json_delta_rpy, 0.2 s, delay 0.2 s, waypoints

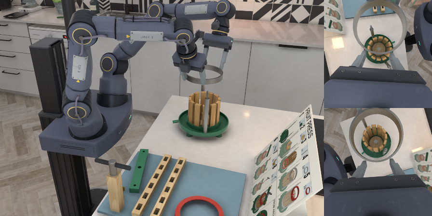R 501 -103 292, 14 40 -91, 94 -33 0, 68. L 554 50 293, -13 -39 -91, -95 32 0, 68. Base. Camera 648 -1203 789, -21 85 -49, 97 23 -1

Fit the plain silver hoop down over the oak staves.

{"right": {"position": {"x": 0.3, "y": 1.8, "z": 0.2}, "rotation": {"roll": 0.4, "pitch": -0.2, "yaw": 0.1}}, "left": {"position": {"x": -1.4, "y": -3.2, "z": 0.2}, "rotation": {"roll": -0.5, "pitch": 0.2, "yaw": -0.4}}, "base": {"forward": 1.6, "left": 16.9, "turn_left": 0.0}}
